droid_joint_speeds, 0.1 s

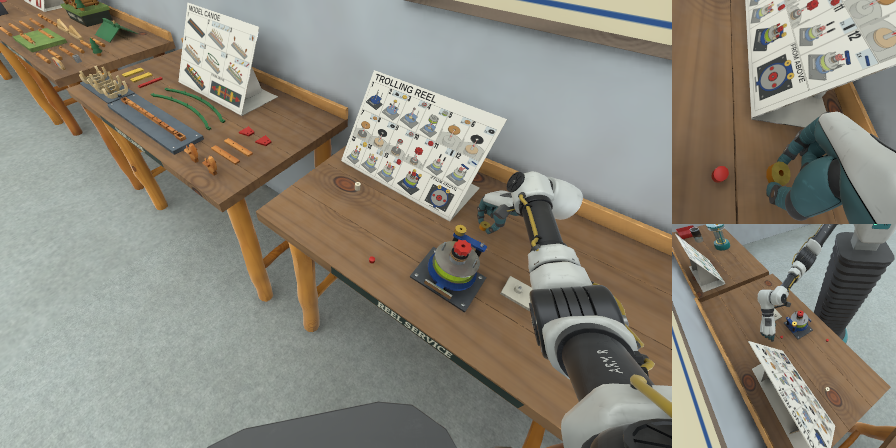R joints 35 34 51 46 -58 -33, 554 -515 895, 1 0 -100, 99 12 1, 10, tips 15 30 124, 15 64 125, 6 45 63, -10 42 57, -22 41 51. Torso joints 455. Base. Camera 69 -20 1554, 64 -11 -76, -18 -98 0

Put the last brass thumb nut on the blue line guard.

[0.15, 0.21, 0.21, 0.42, -0.60, -0.54, 1.00, 0.000, 0.000, 0.000, 0.000, 0.000, 0.000, 0.000, 0.000, 0.000, 0.000, 0.000, 0.000, -0.006, 0.017, -0.005, 0.000, 0.000, 0.000, 0.00]
